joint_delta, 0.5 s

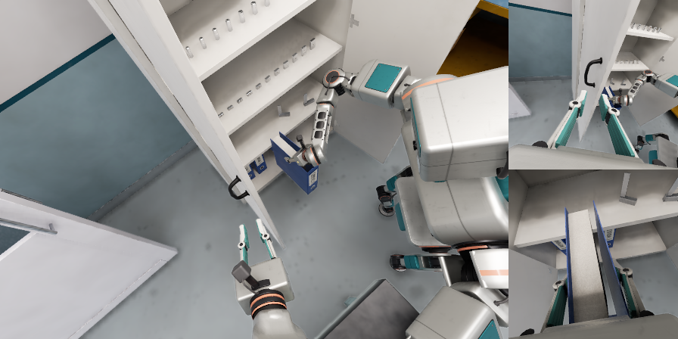R joints 122 42 -100 114 81 -124 -10, 691 -330 518, 40 -49 -78, -77 -64 1, 71. L joints 151 40 -52 70 -94 101 -59, 783 192 1093, 27 -82 -50, -95 -31 0, 30. Torso joints 10. Camera 660 323 1689, 18 -44 -88, -98 -2 -19

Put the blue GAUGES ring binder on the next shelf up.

R671512520571740370569490 L499501500502500500501500
